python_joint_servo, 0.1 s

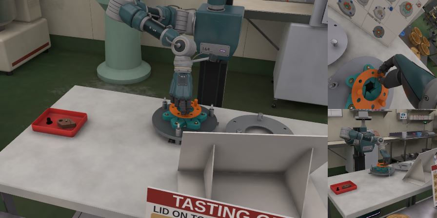R joints 114 32 -114 107 82 -62 68, 531 -16 106, -18 -2 -98, 97 19 -18, 5, tips 16 36 124, 24 55 126, 7 56 125, -10 42 56, -22 42 51. Torso joints 630. Base. Camera 1509 176 718, -82 -23 -52, -28 96 2
arm.servo_j([1.997, 0.553, -1.983, 1.872, 1.434, -1.075, 1.186])
arm.gripper.move(0.005)
arm.move_thumb(0.016, 0.036, 0.124)
arm.move_index(0.024, 0.055, 0.126)
arm.move_middle(0.007, 0.056, 0.125)
arm.move_ring(-0.010, 0.042, 0.056)
arm.move_little(-0.022, 0.042, 0.051)
torso.move(0.630)
base.move(0.000, 0.000, 0.000)

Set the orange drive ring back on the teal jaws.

arm.servo_j([1.991, 0.556, -1.986, 1.880, 1.417, -1.064, 1.188])
arm.gripper.move(0.000)
arm.move_thumb(0.017, 0.047, 0.120)
arm.move_index(0.022, 0.048, 0.124)
arm.move_middle(0.006, 0.051, 0.123)
arm.move_little(-0.021, 0.042, 0.051)
